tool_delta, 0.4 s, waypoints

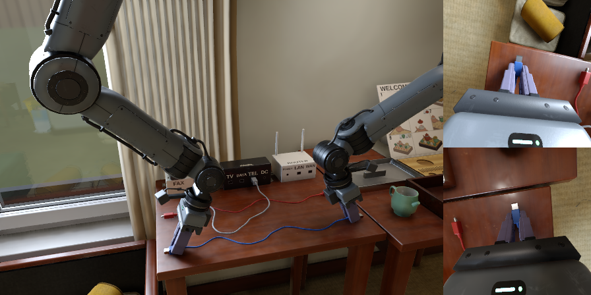R 342 527 737, 40 91 9, 22 0 -97, 15. L -132 526 630, -41 91 -10, -22 0 97, 15. Base. Camera 545, -2 39 92, 100 4 0

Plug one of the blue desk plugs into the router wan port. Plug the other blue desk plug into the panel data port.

R514474470519503464485 L485525443480502536485 B500500500
